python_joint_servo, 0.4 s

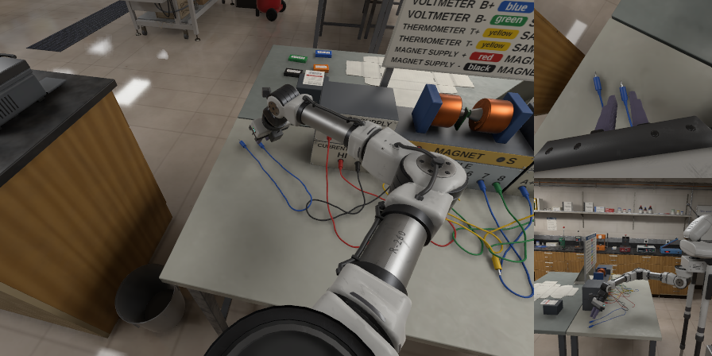R joints 34 89 -95 87 82 -56 12, 883 166 46, 37 33 -87, 68 -73 1, 22. Torso joints 606. Base. Head 12 49. Camera 246 16 595, 65 14 -75, 21 -98 0
arm.servo_j([0.597, 1.546, -1.663, 1.521, 1.434, -0.971, 0.214])
arm.gripper.move(0.022)
torso.move(0.606)
base.move(0.000, 0.000, 0.000)
head.move(0.209, 0.849)

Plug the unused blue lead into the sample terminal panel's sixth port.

arm.servo_j([0.573, 1.503, -1.696, 1.481, 1.401, -0.931, 0.203])
torso.move(0.608)
head.move(0.211, 0.847)
